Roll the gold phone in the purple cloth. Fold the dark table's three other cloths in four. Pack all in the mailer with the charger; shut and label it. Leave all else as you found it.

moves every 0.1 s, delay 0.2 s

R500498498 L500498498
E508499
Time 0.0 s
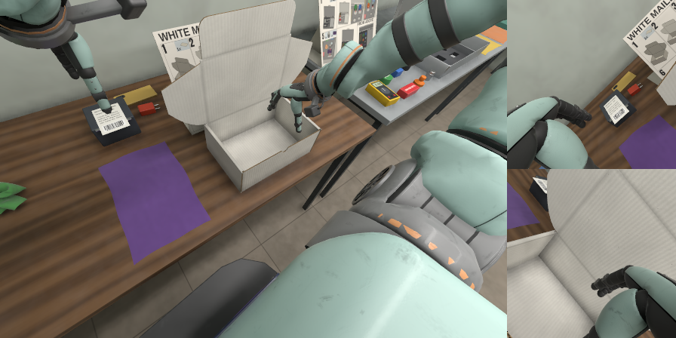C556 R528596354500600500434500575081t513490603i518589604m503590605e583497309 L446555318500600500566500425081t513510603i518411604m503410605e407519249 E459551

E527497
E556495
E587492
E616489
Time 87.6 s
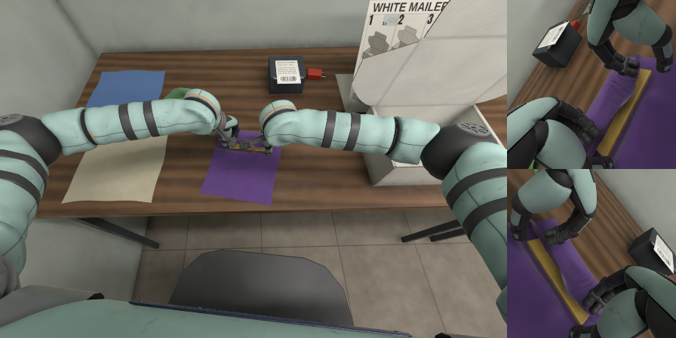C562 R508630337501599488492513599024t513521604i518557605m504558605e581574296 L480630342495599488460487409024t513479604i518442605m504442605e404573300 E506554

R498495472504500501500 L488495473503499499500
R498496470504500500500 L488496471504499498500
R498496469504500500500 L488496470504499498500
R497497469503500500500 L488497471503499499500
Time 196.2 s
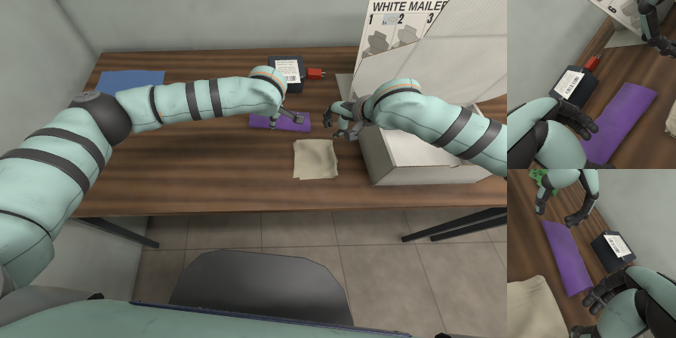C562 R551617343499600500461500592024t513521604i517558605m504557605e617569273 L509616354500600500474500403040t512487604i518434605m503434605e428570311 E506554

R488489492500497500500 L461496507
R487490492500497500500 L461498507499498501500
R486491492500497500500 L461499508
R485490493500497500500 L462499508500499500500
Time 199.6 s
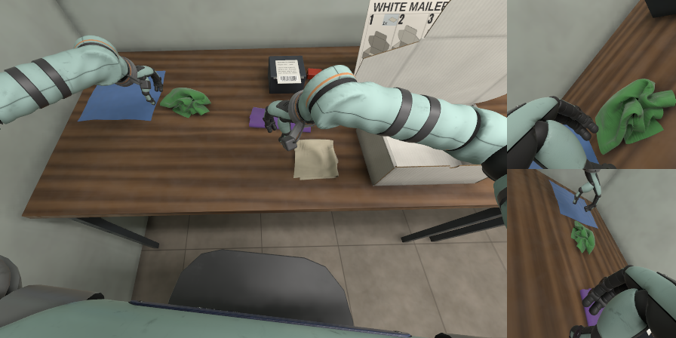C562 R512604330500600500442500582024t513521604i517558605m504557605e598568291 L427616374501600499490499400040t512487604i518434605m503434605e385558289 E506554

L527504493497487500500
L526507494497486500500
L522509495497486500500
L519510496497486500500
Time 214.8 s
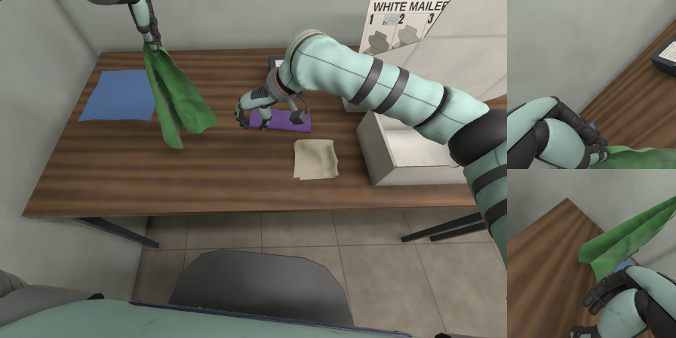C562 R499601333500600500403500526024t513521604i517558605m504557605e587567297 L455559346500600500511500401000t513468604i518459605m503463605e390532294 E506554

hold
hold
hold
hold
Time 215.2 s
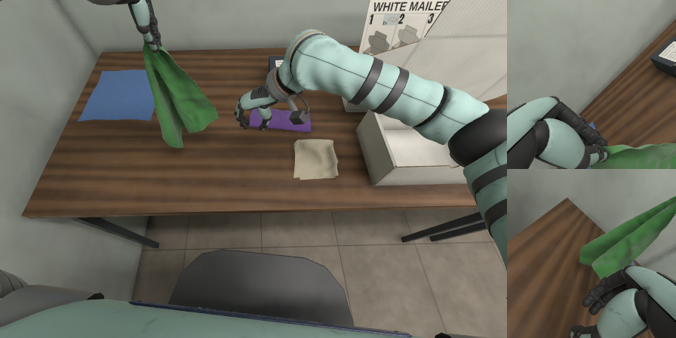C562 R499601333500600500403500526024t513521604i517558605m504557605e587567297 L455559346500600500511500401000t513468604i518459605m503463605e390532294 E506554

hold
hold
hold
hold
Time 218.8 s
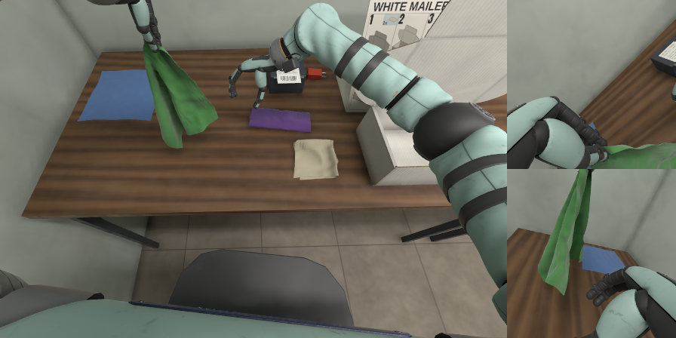C562 R493597352469587463416493553052t512507604i517571605m504572605e573568301 L455559346500600500511500401000t513468604i518459605m503463605e390532294 E506554

R494499504490507506500
R494499503490507507500
R494499502490507507500
R494499501490507506500
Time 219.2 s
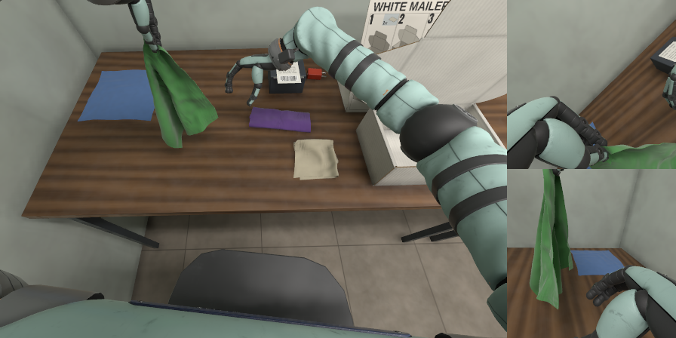C562 R489597354457577453422495563052t512507604i517571605m504572605e569569301 L455559346500600500511500401000t513468604i518459605m503463605e390532294 E506554

R494499500490507506500
R494499499491507506500
R493500498491507506500
R492501497493505505500
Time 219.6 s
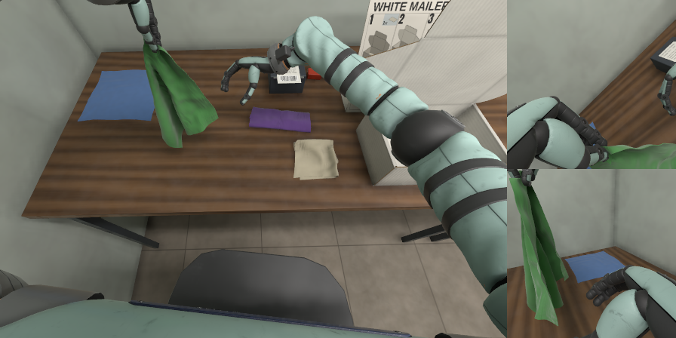C562 R486597355445565447430498571052t512507604i517571605m504572605e567572300 L455559346500600500511500401000t513468604i518459605m503463605e390532294 E506554

R491501496496503503500
R490505492
R489509489
R488512487
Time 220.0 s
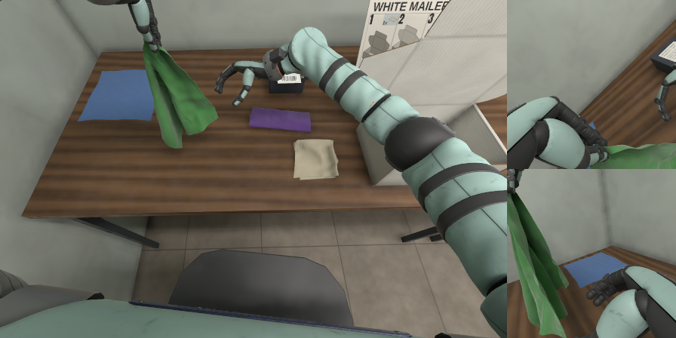C562 R481598353439558446434500575052t512507604i517571605m504572605e565575299 L455559346500600500511500401000t513468604i518459605m503463605e390532294 E506554

R487513485
R487513484
R489512485
R493508489
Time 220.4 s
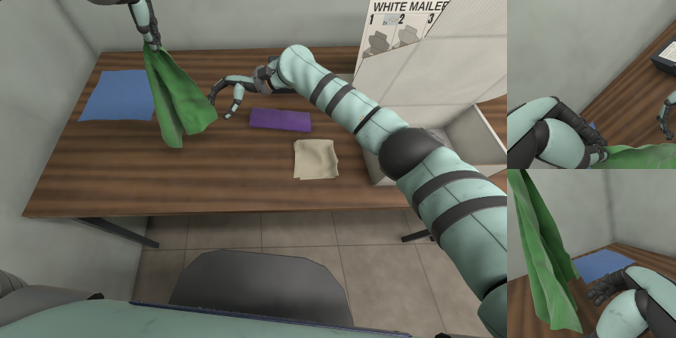C562 R475605347439558446434500575052t512507604i517571605m504572605e564579297 L455559346500600500511500401000t513468604i518459605m503463605e390532294 E506554

R496504493
R498501496
R500499498
hold
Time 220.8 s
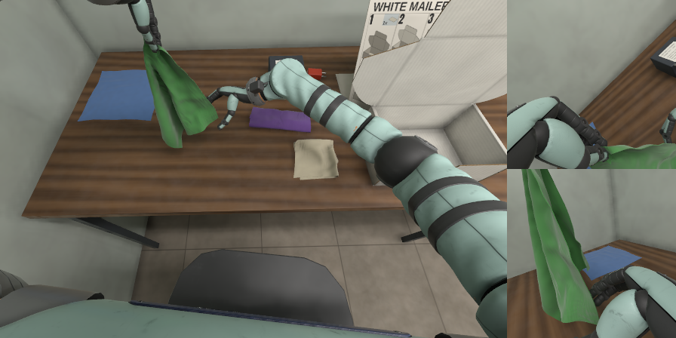C562 R473608344439558446434500575052t512507604i517571605m504572605e564582296 L455559346500600500511500401000t513468604i518459605m503463605e390532294 E506554

hold
R501497499t500506500i500495500m500495500
R501495498
R500494498t500506500m500495500
R500493498t500505500i500495500m500495500
R500493498t500504500i500495500m500495500
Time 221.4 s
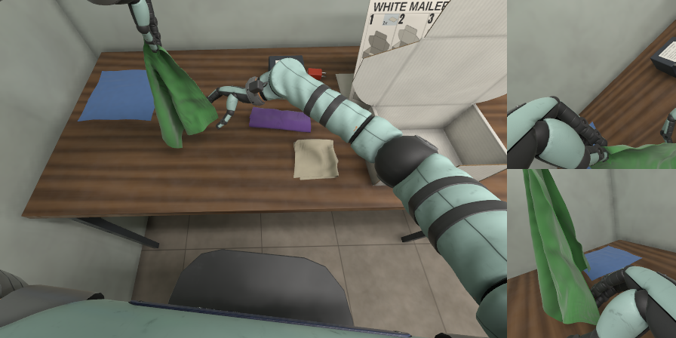C562 R472607344439558446434500575042t513512604i517567605m504567605e564581296 L455559346500600500511500401000t513468604i518459605m503463605e390532294 E506554

R500494499t500504500i500495500m500495500
Rt500504500i500495500m500495500
Rt500504500i500495500m500495500
Rt500504500i500495500m500495500
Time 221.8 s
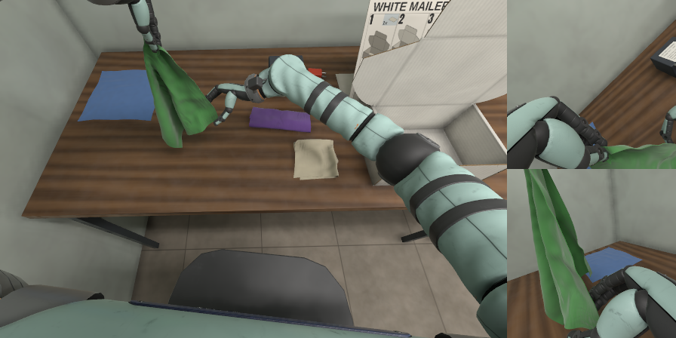C562 R472605344439558446434500575032t513516604i517561605m504561605e564580297 L455559346500600500511500401000t513468604i518459605m503463605e390532294 E506554

Rt500504500i500495500m500495500
Rt500504500i500495500m500495500
Rt500504500i500495500m500495500
Rt500504500i500495500m500495500
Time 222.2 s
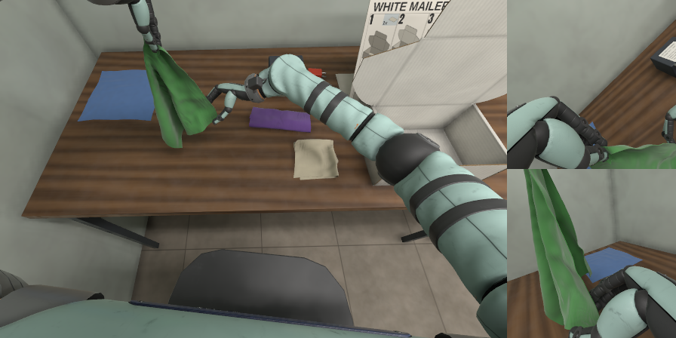C562 R472605344439558446434500575022t513521604i517555605m504555605e564580297 L455559346500600500511500401000t513468604i518459605m503463605e390532294 E506554

Rt500504500i501494500m500495500
Rt500504500i501494500m500495500
Rt500504500i500494500m500495500
Rt500505500i500494500m500495500
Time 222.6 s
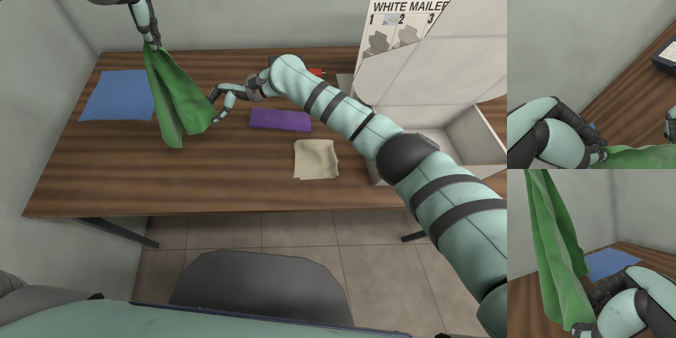C562 R472605344439558446434500575011t513525604i518549606m504550605e564580297 L455559346500600500511500401000t513468604i518459605m503463605e390532294 E506554

Rt500505500i500494500m500495500
Rt500505500i500495499m500495500
Rt500505500i500494498m500494500
Rt500505500m500494500
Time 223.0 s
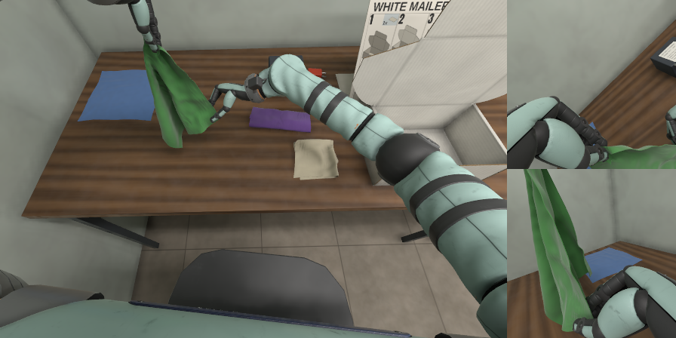C562 R472605344439558446434500575000t513530605i518542606m504544606e564580297 L455559346500600500511500401000t513468604i518459605m503463605e390532294 E506554

Rt500506499
Rt500505499i500498499m500499499
Rt502517494i498490496m500495497
Rt504530486i497482490m501491494
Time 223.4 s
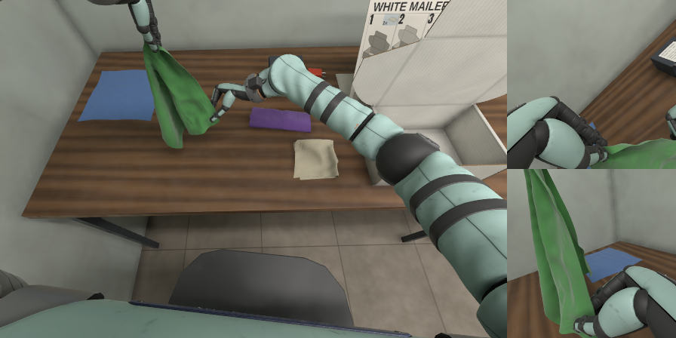C562 R472605344439558446434500575000t512531605i518540605m504539606e564580297 L455559346500600500511500401000t513468604i518459605m503463605e390532294 E506554

Rt506537478i495477486m501488492
hold
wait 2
Rt505535479
L500498499500501500500
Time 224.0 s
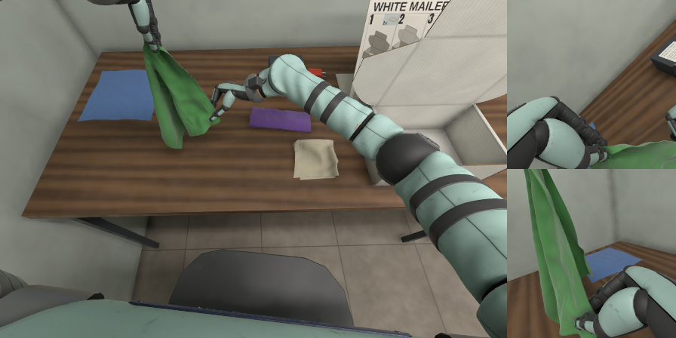C562 R472605344439558446434500575000t513533605i518539604m504537604e564580297 L455559346500600500511500401000t513468604i518459605m503463605e390532294 E506554

R503496500501502499500 L499499500500503500500
R505492502503504496500 L496500502500505500500
R507488504504506494500 L492501504500508500500
R509485506505508492500 L489502505500510500500
R510483508506509491500 L488504506500511500500
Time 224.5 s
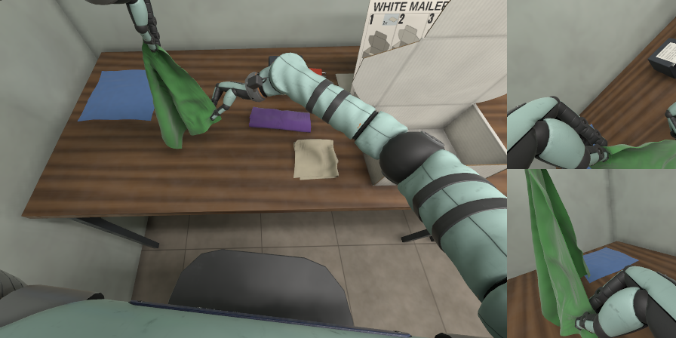C562 R473603346439562450437501578000t512533605i518539604m504537604e568577298 L453559347500600500505500400000t513468604i518459605m503463605e388534292 E506554

R509483508506509491500e512472508 L489504506500512500500
R508483507505510491500 L489504507500512500500
R508484507505510491500 L490505507501512500500
R507484508506509490500 L490506507501512500500
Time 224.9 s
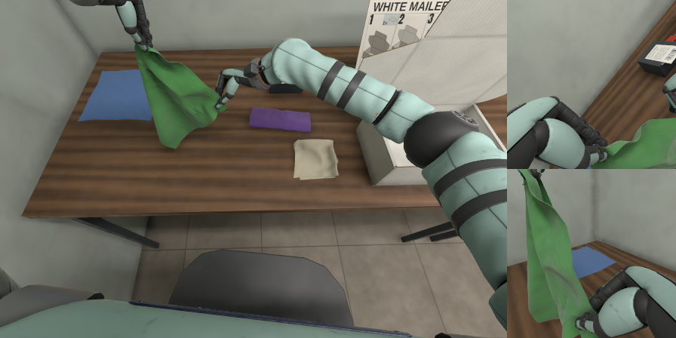C562 R478596351443575466451502587000t512533605i518539604m504537604e574566301 L447562351500600500486500401000t513468604i518459605m503463605e384538288 E506554

R507483508506509490500 L491506508500512500500
R505484507505509490500 L492506508500512500500
R505485508504510490500 L492506508500512501500i496524486
R504484508503510490500 L492506508500511501500
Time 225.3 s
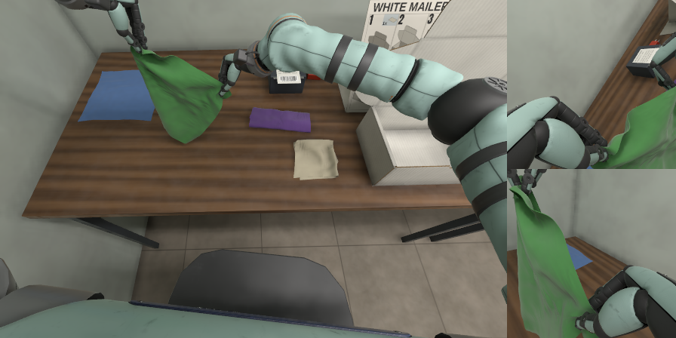C562 R480591355450584479462501592000t512533605i518539604m504537604e575555303 L443565354500600500470500405000t513468604i518459605m503463605e382543286 E506554

R504484508502509489500 L493507508500511500500
R504484508502509489500 L494508508501511500500
R503484507502510489500 L494508508501511500500
R502484507502510489500 L494509509500511500500e505515506
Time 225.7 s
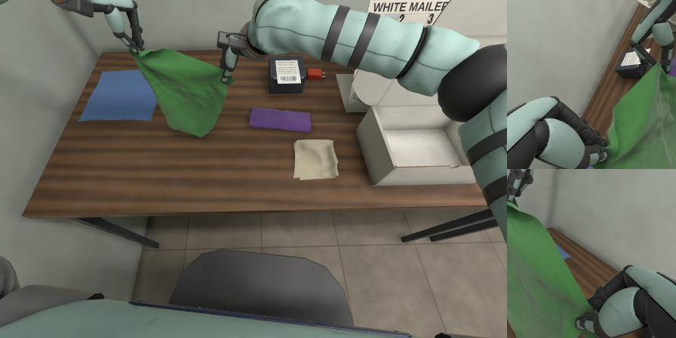C562 R482585359462592489476502597000t512533605i518539605m504537604e570545305 L439569358500600500453500411000t512468604i518459605m503463605e381547285 E506554

R502484508502509489500 L495509509500510500500e507515508
R502485508502509489500 L495510509500510501500
R502486507502508491500 L496507508500509500500
R501490504502506494500 L498505505501506500500
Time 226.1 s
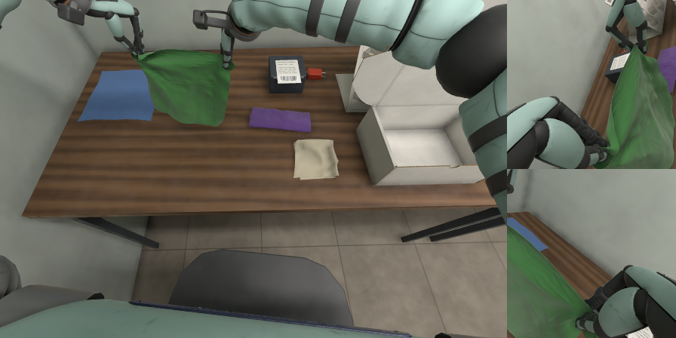C562 R483579363477597496490502600000t512533605i518539605m504537604e561535305 L437573363500600500440500420000t512468604i518459605m503463605e383552288 E506554

R501494501502503496500 L500502502501504501500
R502496499
hold
L501499498500500500500
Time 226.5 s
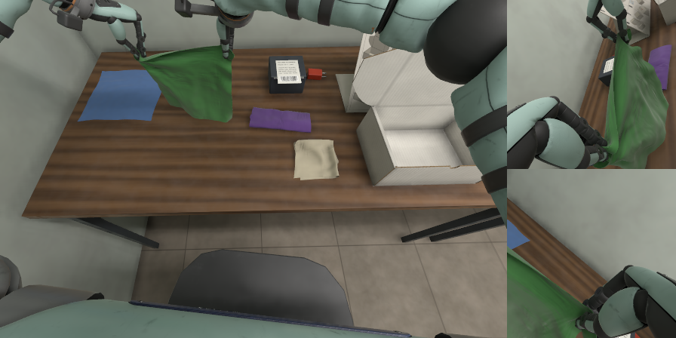C562 R484576366485599500498500600000t512534604i518539605m504537604e557532305 L436576365500600500433500426000t512468604i518459605m503463605e385554289 E506554

hold
hold
hold
hold
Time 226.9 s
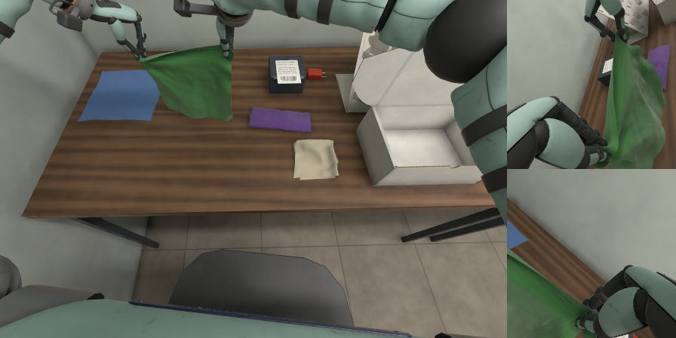C562 R484576366485599500498500600000t512534604i518539605m504537604e557532305 L436576365500600500433500426000t512468604i518459605m503463605e384554289 E506554

hold
hold
hold
Rm501490494
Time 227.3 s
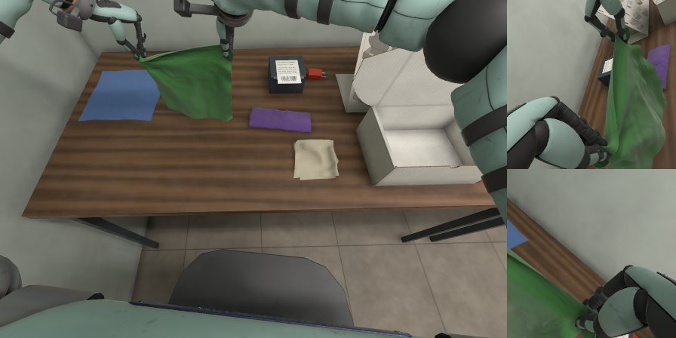C562 R484576366485599500498500600000t513534604i518540605m504537604e557532305 L436576365500600500433500426000t512468604i518459605m503463605e384554289 E506554

hold
hold
hold
hold
